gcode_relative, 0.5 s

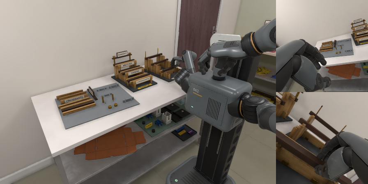R -357 -700 96, 7 -39 -92, 7 -91 40, 12, tips 17 33 123, 25 61 125, 6 61 124, -14 61 121. L 343 138 497, -20 -34 -92, -38 89 -25, 29, tips 17 -24 123, 26 -70 125, 6 -70 124, -15 -70 121. Base. Camera 878 453 728, -50 -72 -48, -81 59 -3

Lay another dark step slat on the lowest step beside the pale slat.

T1 G91 G1 X2.8 Y-4.7 Z-19.9 A-0.6 B-0.6 C0.5 S0.0
T2 G91 G1 X0.0 Y0.0 Z0.0 A0.0 B0.0 C0.0 S29.1
